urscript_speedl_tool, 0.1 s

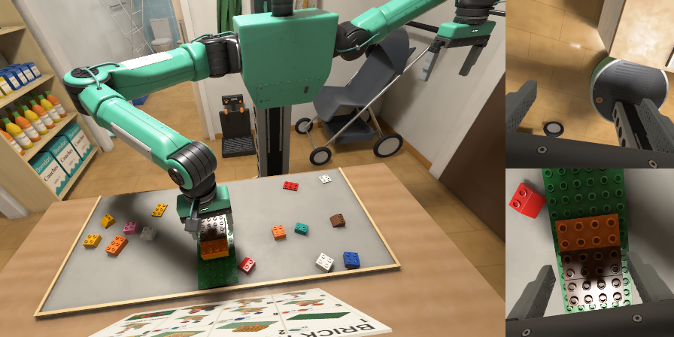R -131 479 338, 1 100 -1, -98 1 -22, 78. L 515 247 656, 0 100 0, -99 0 -17, 110. Base. Camera 567, -4 65 76, 100 7 0

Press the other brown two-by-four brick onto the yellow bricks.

speedl(in_tool([0.000, 0.000, 0.000, 0.00, 0.00, 0.00]), a=5) # right
rq_move(75) # right
speedl(in_tool([0.000, 0.000, 0.000, 0.00, 0.00, 0.00]), a=5) # left
rq_move(0) # left
set_base([0.000, 0.000, 0.00])
